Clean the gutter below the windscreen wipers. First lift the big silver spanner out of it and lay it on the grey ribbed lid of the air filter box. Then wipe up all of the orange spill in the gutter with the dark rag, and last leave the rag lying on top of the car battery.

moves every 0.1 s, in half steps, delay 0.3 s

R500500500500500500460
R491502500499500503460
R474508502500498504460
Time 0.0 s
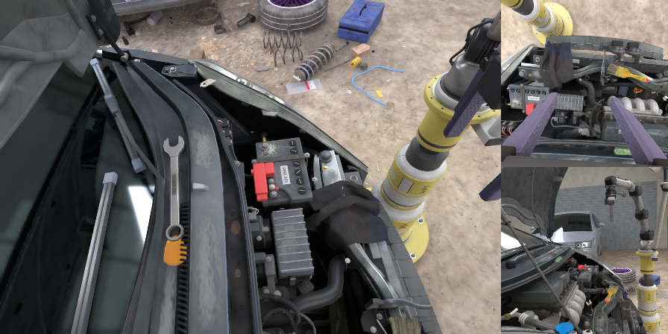C555 R555575301500600500507500400079e596522360

R452514507499498507460
R429520507497498513460
R414524508497496517470
R403528509498496519500
R400528511498496519500
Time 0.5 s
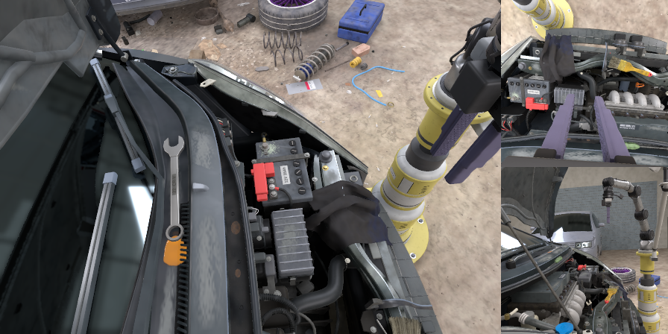C555 R542578302492600498509499400008e593523360

R400526511497496520500
R399526509497496520500
R400528511498496519500
R400528511498496519500
R401526508497496520500
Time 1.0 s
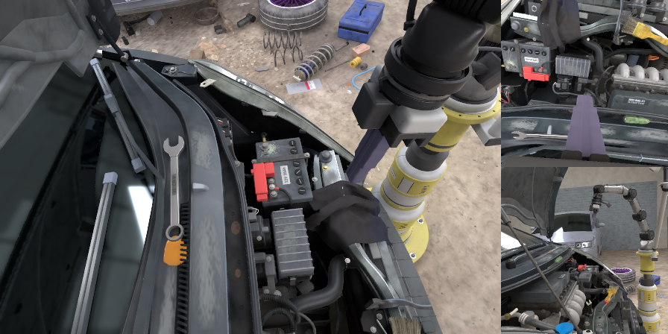C555 R518585304477597496512499401000e583527358

R401526508497496520500
R400526511497496520500
R400526511498496519500
R402526510498496519500
R410524508498496519500
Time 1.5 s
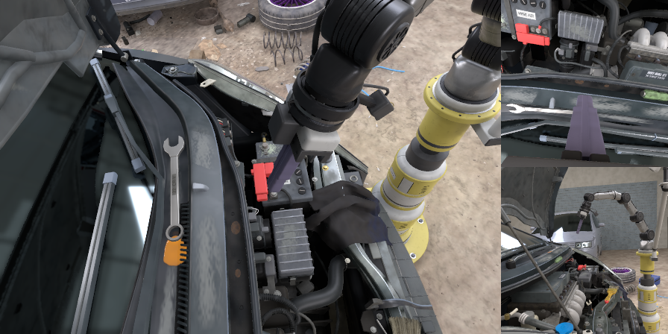C555 R490592307461592492516499401000e572535357

R422518506497496517500
R442514505497498513500
R464508505499498507500
R483504502
R494500501499500503500
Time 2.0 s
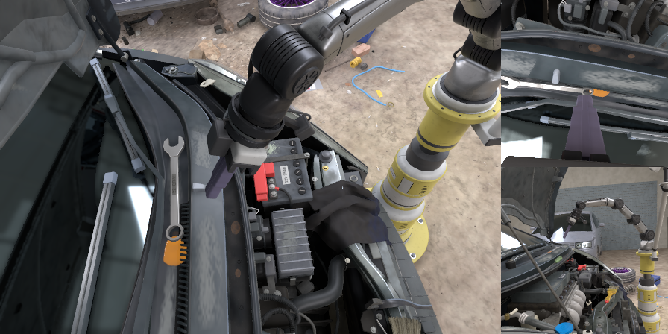C555 R468598309448585490520500402000e561544356

hold
hold
R498502496
R485514488498500505500
R469526478498500510500
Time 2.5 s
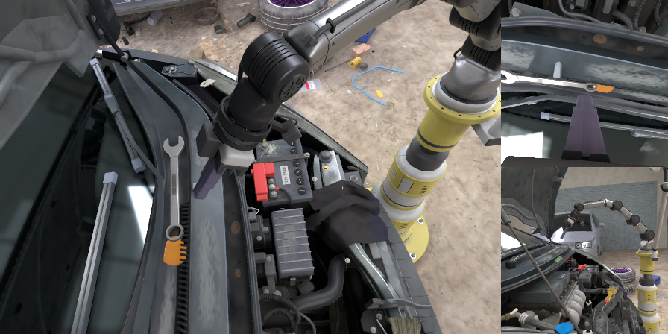C555 R465599309446584489520500402000e560545356

R457536473498500514500
R453540470497498515500
R457542477496498511500
R463542490498500505500
R469538496
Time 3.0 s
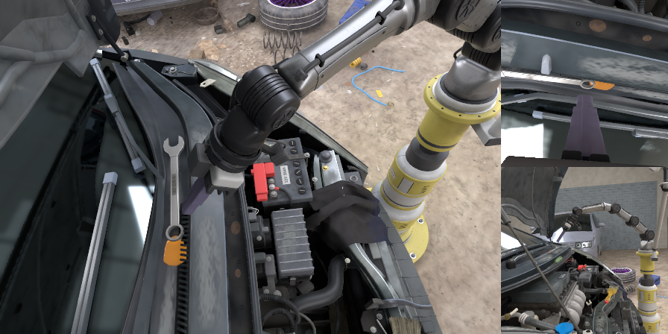C555 R457606303439578487521500402000e556553352

R472534498
R479530499
R487524502
R496514513
R499508530500498500500
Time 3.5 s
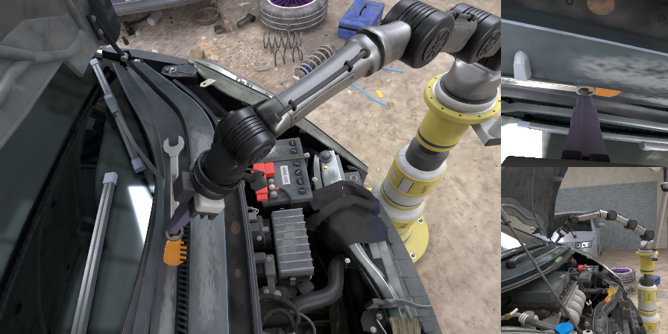C555 R449616302437577487521500402000e549564350

R500508545502496499500
R500510558502496499500
R499510568501496497500
R500510563501494497500
R501510560501492497500
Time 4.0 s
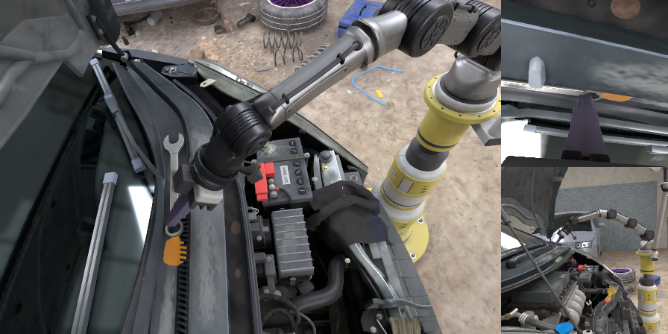C555 R448617310436576485523500403000e550558355

R499508559502490499500
R497508560504488498500
R497508560503486496500
R498506557501486497500
R497504555500484500500
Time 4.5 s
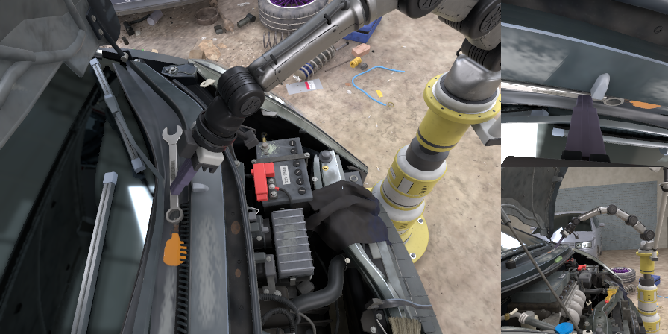C555 R447617327439576479533500405000e551551366

R494504555500482500500
R492498556500482500500
R491496554500482500500
R491496552500482500500
R490498547500484500500
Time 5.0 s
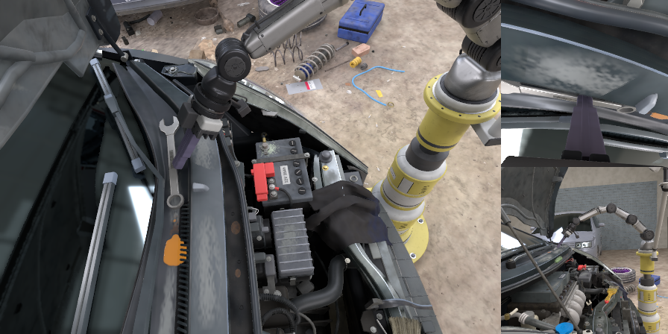C555 R446618341443576470546500411000e549548377

R491500545500488500500
R491500540500490500500
R490498534502492499500
R493492526500494500500
R497488520500496500526
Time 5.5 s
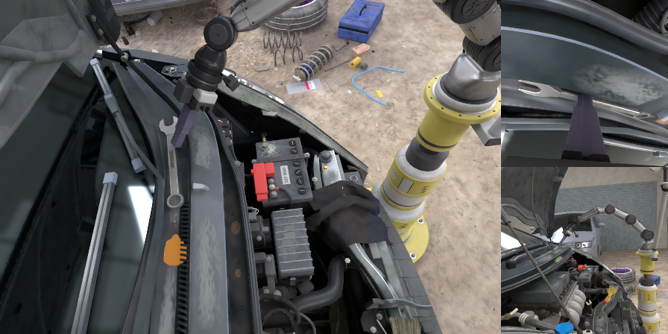C555 R443618354447576463557500418000e546550386

R501480511504494500500
R503476505509492500500
R503472505514488502500
R504472507521484503500
R503474510526480503500
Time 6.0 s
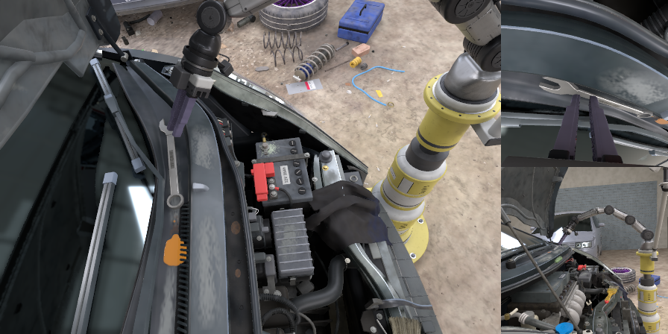C555 R443613359450578462562502422026e545550389

R502476513528478502500
R499480516530478502500
R497486517530478502500
R496492518528478502500
R495492521528478502500
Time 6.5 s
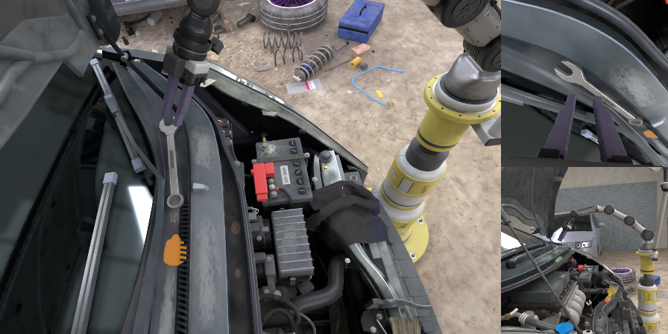C555 R443606362454585473575521438026e545551387

R493494522529478503500
R491496522529478503500
R491498522528478502500
R491500522528478502500
R491498522529478503500
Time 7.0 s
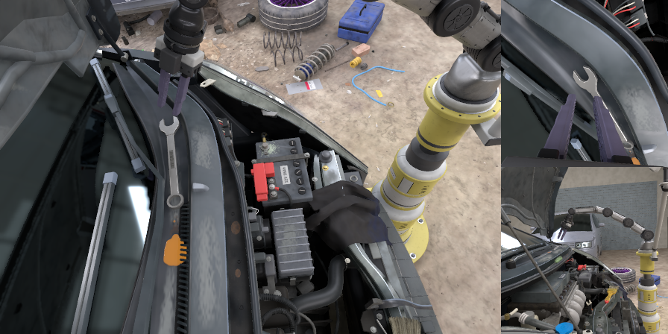C555 R442604368456589487585537463026e541556385

R491498522529478503500
R489496523528478502500
R489496523530478501500
R489496523530478501500
R490496521528476502500
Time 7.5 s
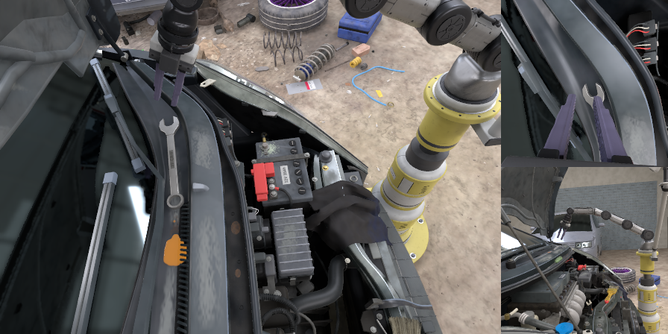C555 R439604374456590502589544493026e537563383

R490498521528476502500
R489496522529478503500
R489498522529478503500
R490494521528478502500
R490496521525480501500
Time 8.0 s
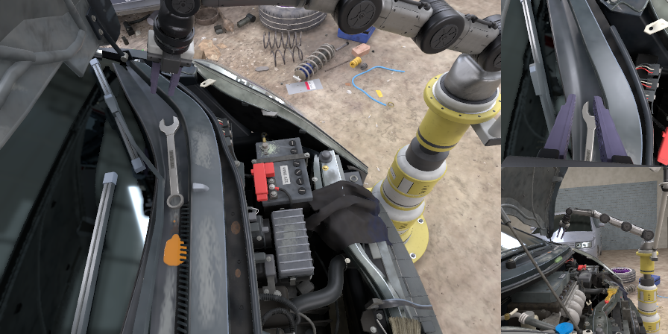C555 R436603380452586517586543527026e536566381

R491498518521482501500
R495496512514488502500
R496496506510494502500
R499500503
R499500503500498500500
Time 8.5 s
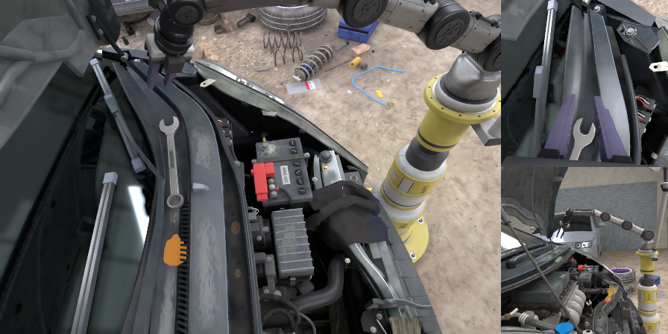C555 R434602385447581526580537548026e538563381

hold
hold
R504500491496506500500
R510500479490512503500
R513500469484518504500
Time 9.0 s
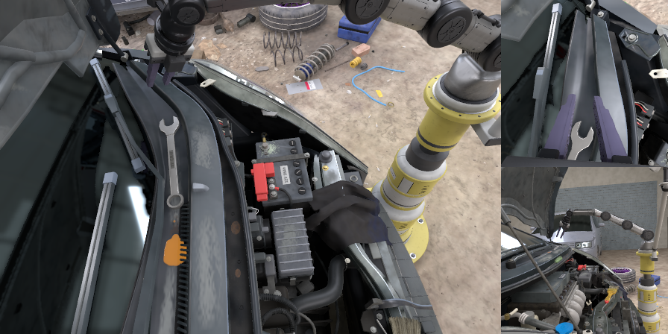C555 R434602385447581526579536549026e538562381

R518500464479524504500
R521500458477526503500
R522498455475526504500
R520500456475526504500
R520500456477526503500
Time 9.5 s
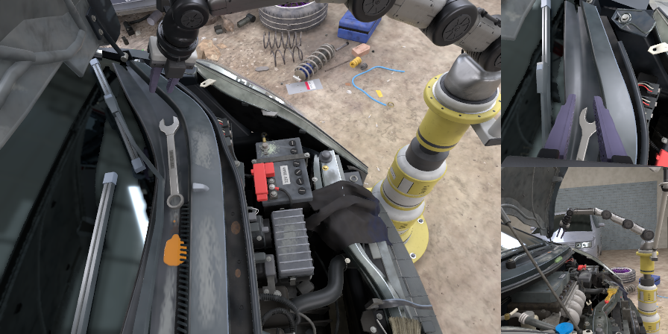C555 R438602377449583522585545528026e540559378

R519502454477528503500
R518500455475528504500
R518500455475526504500
R517500458475526504500
R516502456476526506500
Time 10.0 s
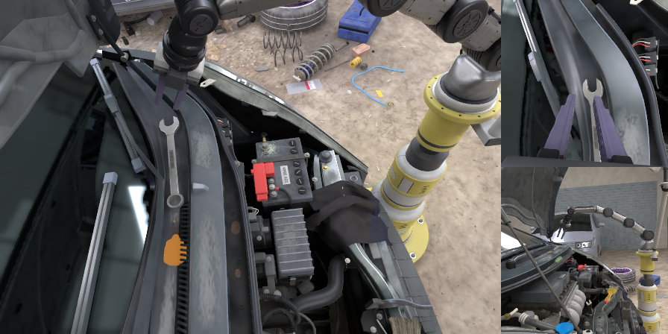C555 R443602363451586515586551491026e544555374

R515504454478526505500
R513502455477528503500
R513504455475528504500
R511506456475526504500
R511504456475526504500
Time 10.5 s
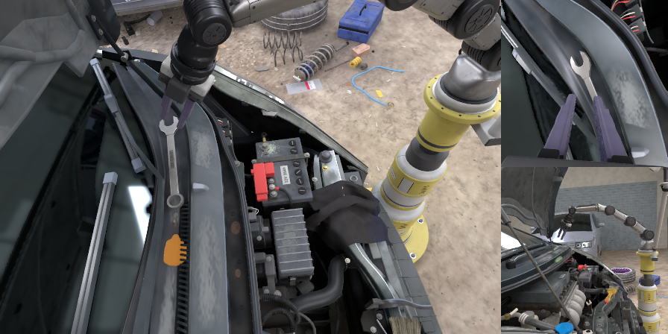C555 R447602352450586509578549462026e547552370

R510504454475526504500
R510504454475526504500
R509506455477526503500
R509506455478526505500
R507508456476528506500
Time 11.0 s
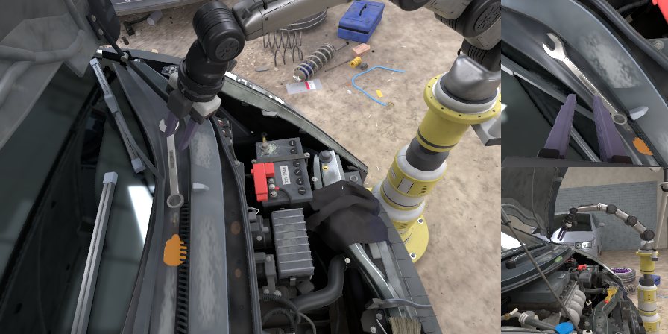C555 R450604340448586501563539433026e550550367

R507506456475528504500
R507508456475526504500
R506508454475526504500
R507506456477526503500
R507506456478526505500
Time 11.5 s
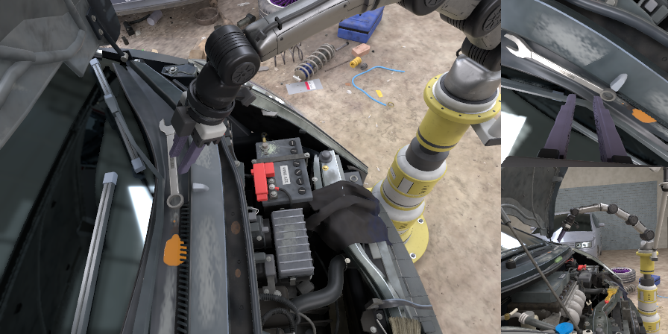C555 R452605328444583496542524412026e553550362

R508506458478526505500
R506506463479522504500e506496486
R503502471484516504500
R503504483489512501500
hold
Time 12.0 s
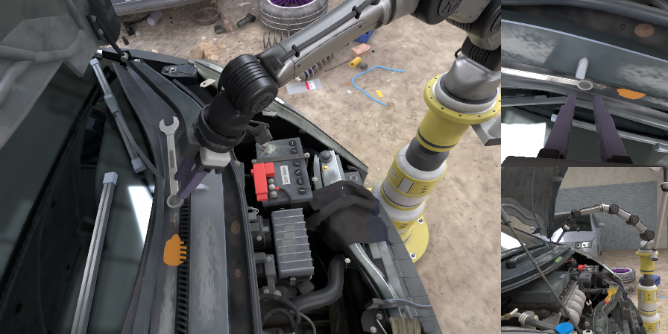C555 R454607315440579492518503402026e555551357

R501502497
hold
hold
R488514499
R475528499
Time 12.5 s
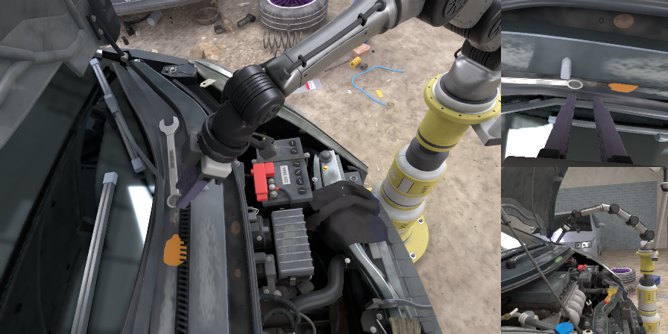C555 R454607314439579492514500401026e555551356

R470536499
R472534498
R481530498
R488522499
R493516499
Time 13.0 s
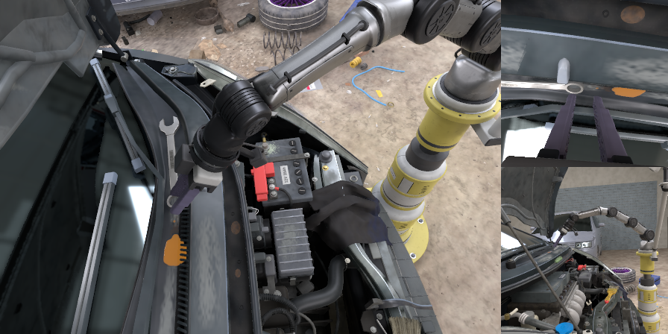C555 R449614313439579492514500401026e550559355

R495514503
R498506514
R500502527
R500502536
R501504538
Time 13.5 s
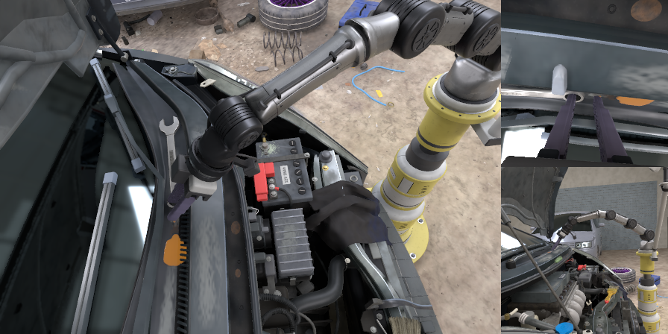C555 R447618314439579491514500401026e548561355

R500504540500500500500
R499504543
R500504540502498499500
R499502534
R499502521
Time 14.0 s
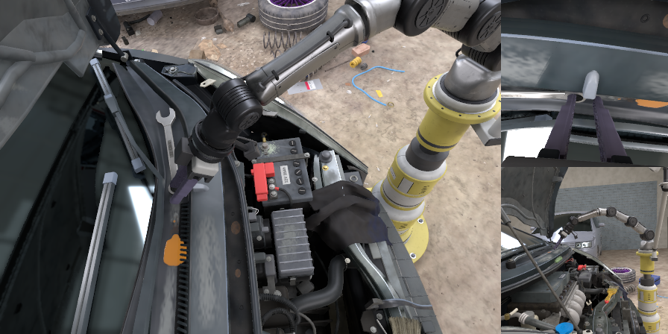C555 R447618325439579491514500401026e550555361

hold
hold
hold
R498502519500496500500
R498502535500494500500
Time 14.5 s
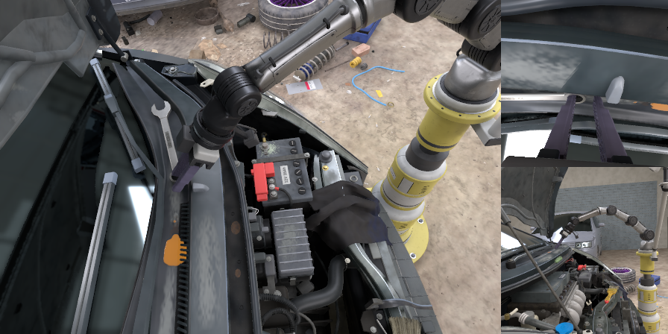C555 R447618328439579491515501401026e550553363

R496500545499494498500
R496502545499494498500
R496502545500492500500
R496502545500492500500
R493504544500492500500
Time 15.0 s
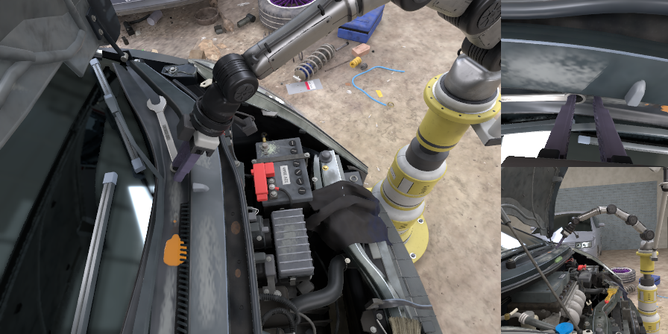C555 R446618337440579488520500402026e550550369

R493502544500492500500
R492504542499492498500
R492502538499492498500
R491502540500492500500
R491502540502490499500
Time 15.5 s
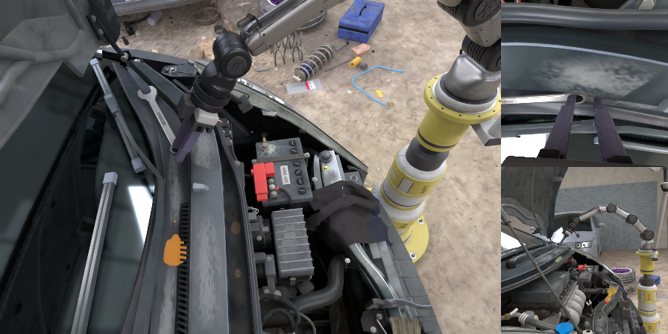C555 R445618348441579482528500404026e549548377

R496492522
R502482508
R503470501504494500500
R505468504512488501500
R505468509518482500500
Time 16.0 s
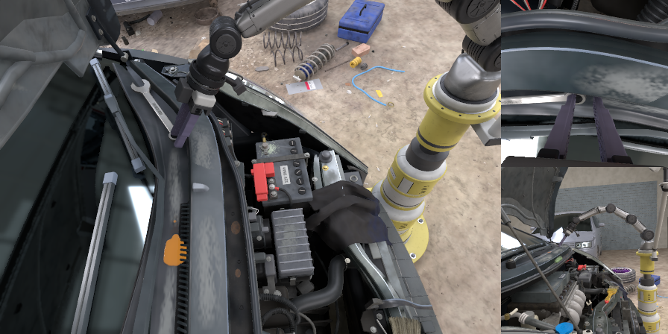C555 R444616356442579479534500406026e549547382

R505468513521478498500
R502472517524476499500
R500480518526474498500
R497484520526474498500
R495486521526474498500
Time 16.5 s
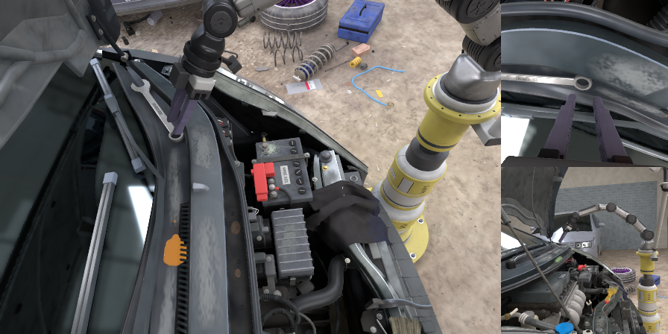C555 R445608359446583483550515415026e549546382

R495492521526474498500
R493494522527474500500
R492496520527474500500
R492496520526476498500
R490498521526476498500
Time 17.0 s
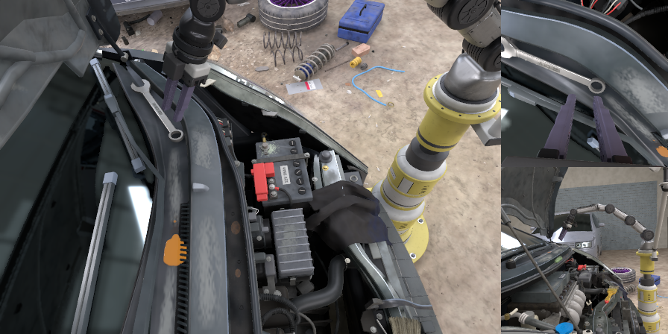C555 R444605364451587492569533436026e546549382

R490498521526474498500
R490496521526474498500
R490498521526474498500
R490498521527474500500
R490496521525474501500
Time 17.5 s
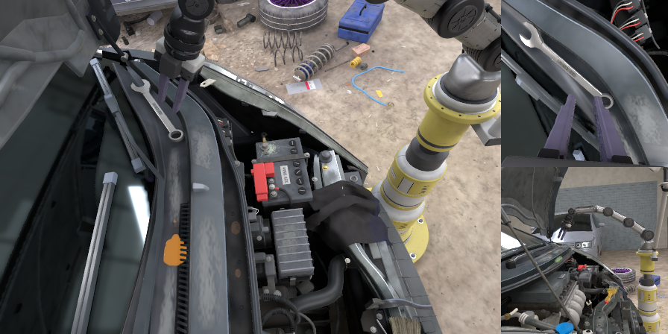C555 R441604370453588503583545468026e542556381

R490498521526476498500
R489498523526476498500
R490498521526474498500
R489494522526474498500
R490498521526474498500
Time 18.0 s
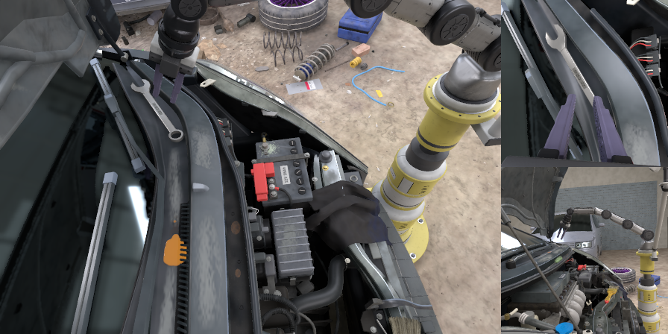C555 R438604376453587512588548497026e539561381

R490498521524474499500
R489496522526474498500
R489496522526476498500
R491496518522478500500
R492496515518482500500
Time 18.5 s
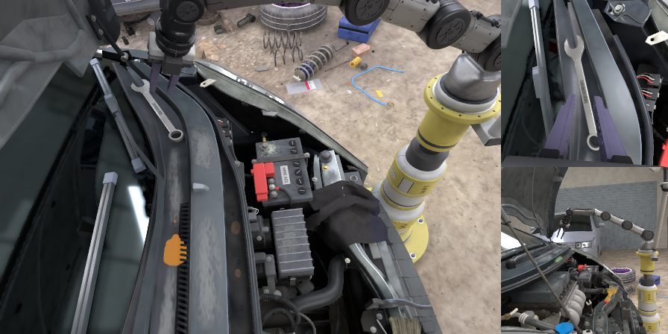C555 R436602382450584521585543530026e537564381

R494498510513488500500
R496500505509492500500
hold
hold
hold
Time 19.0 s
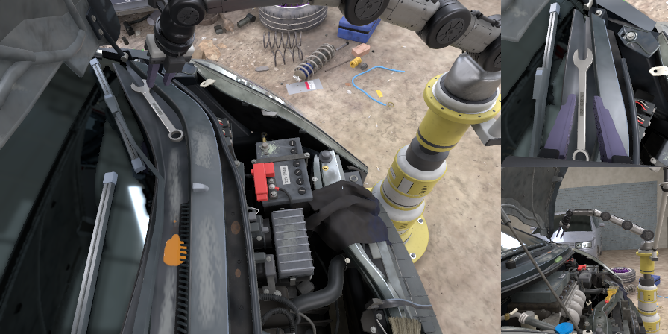C555 R434602385447581526579536549026e538563381

R492516497503500501500
R481532494508498503500
R477542489511498504500
R478542491509498504500
R482542491505498502500
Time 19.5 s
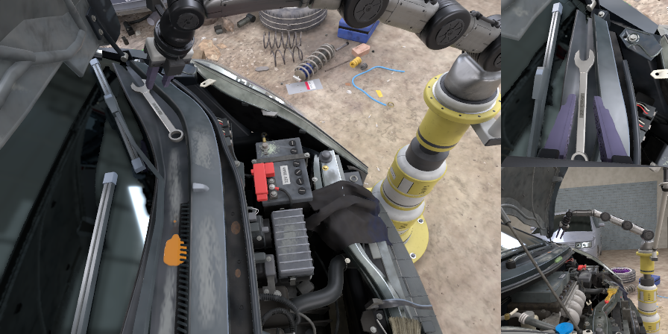C555 R432605384446579528579535551026e537566380

R487538493503500501500
R490528494
R494520496
R499512498
R500504500
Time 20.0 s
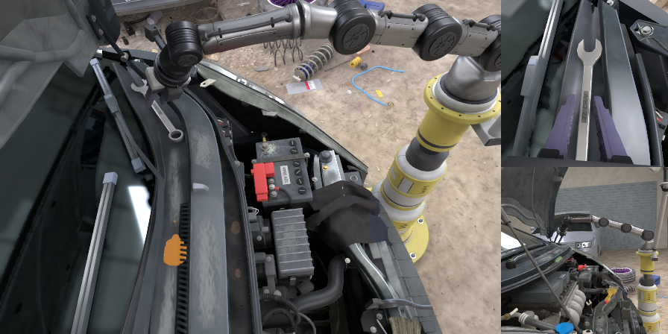C555 R427616382444577532577534553026e533576377

hold
hold
R500504500500500500474
R500508500
hold
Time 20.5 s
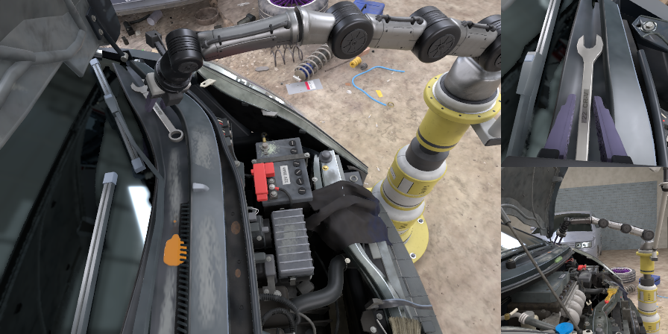C555 R427617382444577532577534553026e533576377

hold
hold
hold
hold
R503496501
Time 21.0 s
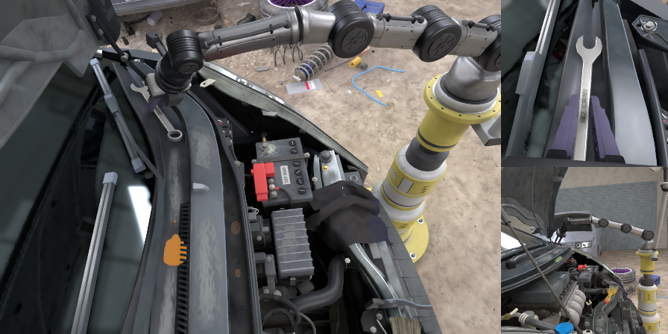C555 R427617382444577532577534553017e533576377

R504486500
R507474501
R508466503
R511466504
R508470503
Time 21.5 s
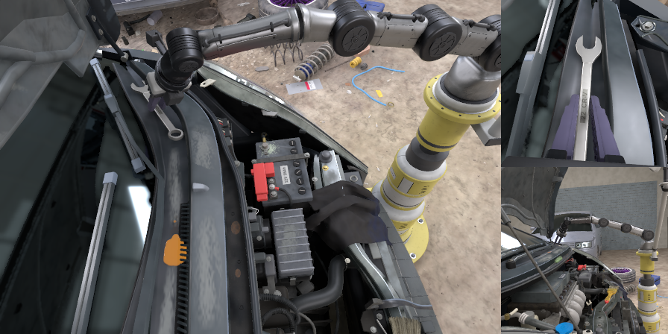C555 R428614382445577531578534553016e534574377

R505482502
hold
R500498500
hold
hold
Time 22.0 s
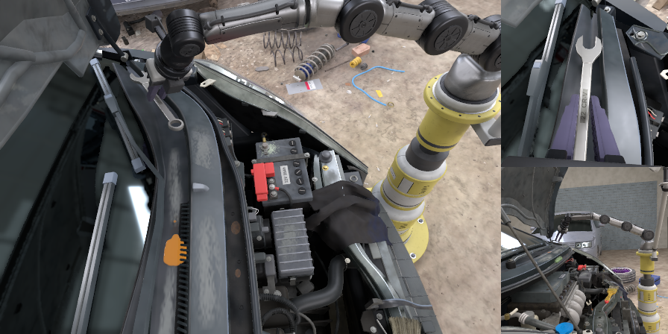C555 R430610383445577531578534553016e536568378

hold
R513480500
R530464498
R551456485500504500500
R568468470500510496500
